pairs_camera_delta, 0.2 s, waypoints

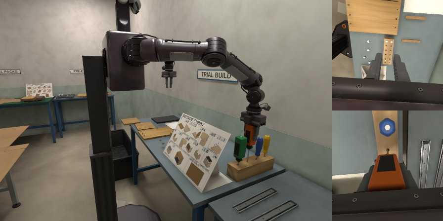R 431 132 866, 0 97 24, 43 22 -88, 42. L 23 -194 1361, 0 97 25, 92 -10 39, 22. Base. Camera 556, 0 -97 -24

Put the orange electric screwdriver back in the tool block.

R: position x=+0 y=+3 z=+1 grip=-10 | L: position x=+0 y=+0 z=+0 rotation rx=+0.0 ry=+0.0 rz=-0.1 | base forward=+0 left=+0 turn_left=+0.0
